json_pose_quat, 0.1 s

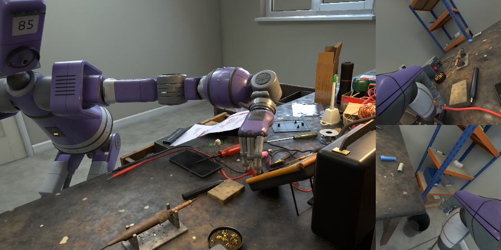R 522 16 104, 0 0 -100, 100 0 0, 96, tips 15 -12 123, 21 106 124, 4 106 125, -13 107 122. L 392 727 54, 36 -6 -93, -90 24 -37, 0, tips 13 -40 122, 18 -45 123, 7 -43 68, -12 -70 123. Camera 1017 722 421, -91 -19 -37, -16 98 -9
{"right": {"position": [0.522, 0.016, 0.104], "rotation": [0.001, 0.707, 0.707, 0.000], "gripper": 0.096, "thumb": [0.015, -0.012, 0.123], "index": [0.021, 0.106, 0.124], "middle": [0.004, 0.106, 0.125], "ring": [-0.013, 0.107, 0.122]}, "left": {"position": [0.392, 0.727, 0.054], "rotation": [0.128, -0.601, 0.777, -0.137], "gripper": 0.000, "thumb": [0.013, -0.040, 0.122], "index": [0.018, -0.045, 0.123], "middle": [0.007, -0.043, 0.068], "ring": [-0.012, -0.070, 0.123]}}

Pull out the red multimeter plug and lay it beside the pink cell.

{"right": {"position": [0.521, 0.016, 0.105]}, "left": {"position": [0.390, 0.725, 0.057], "rotation": [0.139, -0.602, 0.776, -0.127], "thumb": [0.018, -0.056, 0.116], "index": [0.021, -0.030, 0.114], "middle": [0.007, -0.043, 0.069], "ring": [-0.012, -0.071, 0.121]}}
